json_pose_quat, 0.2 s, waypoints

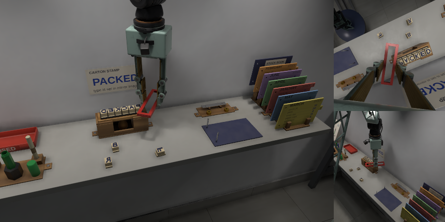R 421 -619 134, -1 0 -100, 85 -52 -1, 46. Camera 579 67 578, -24 -78 -58, -96 28 2
{"arm": {"position": [0.421, -0.619, 0.134], "rotation": [0.003, -0.873, -0.488, 0.004], "gripper": 0.046}}

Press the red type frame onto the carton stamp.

{"arm": {"position": [0.484, -0.629, 0.134], "rotation": [0.000, -0.979, -0.204, 0.001], "gripper": 0.037}}
